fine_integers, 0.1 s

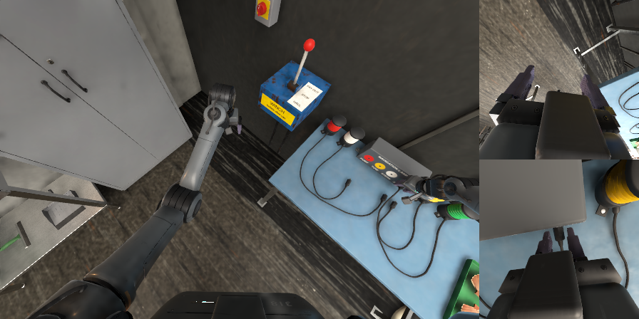R 393 -757 59, 25 -24 -94, -70 -72 0, 32. L 610 61 183, 0 0 -100, 0 -100 0, 94. Base. Camera 216 1 812, 37 1 -93, 2 -100 0
39290,-75660,5932,27498,-11201,4931,3235,60954,6097,18272,-31416,4,0,9400,0,0,0

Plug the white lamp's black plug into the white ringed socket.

38980,-75309,7121,27502,-11203,4922,3235,60937,6101,18265,-31415,3,1,9400,12,-10,2
